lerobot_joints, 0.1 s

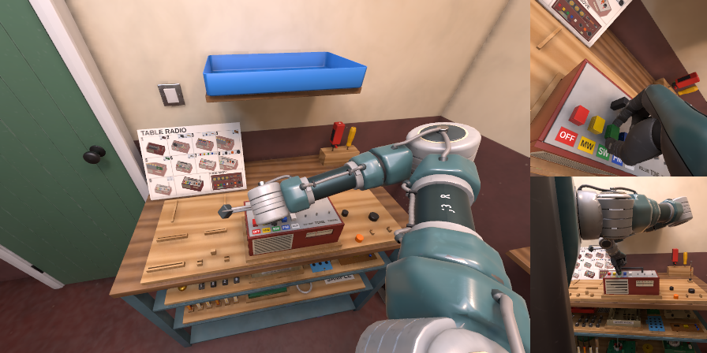R joints 105 64 -120 134 45 -91 99, 441 -265 153, -5 -21 -98, 88 -48 5, 8, tips 16 29 124, 16 60 125, 6 44 66, -10 42 58, -21 41 53. Torso joints 724. Base. Head -31 40. Camera 126 -48 635, 66 -39 -64, -51 -86 0
{"j1.pos": 104.7, "j2.pos": 63.9, "j3.pos": -120.1, "j4.pos": 133.6, "j5.pos": 44.9, "j6.pos": -91.4, "j7.pos": 99.0, "grip.pos": 8, "thumb_x.pos": 15.5, "thumb_y.pos": 29.1, "thumb_z.pos": 124.3, "index_x.pos": 15.8, "index_y.pos": 60.1, "index_z.pos": 125.5, "middle_x.pos": 6.4, "middle_y.pos": 43.9, "middle_z.pos": 65.9, "ring_x.pos": -10.2, "ring_y.pos": 41.9, "ring_z.pos": 58.5, "little_x.pos": -21.4, "little_y.pos": 41.0, "little_z.pos": 53.1, "t1.pos": 723.7, "forward.pos": 0.0, "left.pos": 0.0, "turn_left.pos": 0.0, "pan.pos": -30.5, "tilt.pos": 39.8}

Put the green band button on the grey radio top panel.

{"j1.pos": 104.8, "j2.pos": 63.9, "j3.pos": -120.1, "j4.pos": 133.6, "j5.pos": 44.9, "j6.pos": -91.4, "j7.pos": 99.0, "grip.pos": 7, "thumb_x.pos": 15.5, "thumb_y.pos": 28.1, "thumb_z.pos": 124.3, "index_x.pos": 15.8, "index_y.pos": 59.1, "index_z.pos": 125.5, "middle_x.pos": 6.4, "middle_y.pos": 44.0, "middle_z.pos": 66.1, "ring_x.pos": -10.4, "ring_y.pos": 42.7, "ring_z.pos": 57.9, "little_x.pos": -20.9, "little_y.pos": 41.0, "little_z.pos": 53.2, "t1.pos": 723.7, "forward.pos": 0.0, "left.pos": 0.0, "turn_left.pos": 0.0, "pan.pos": -30.5, "tilt.pos": 39.8}
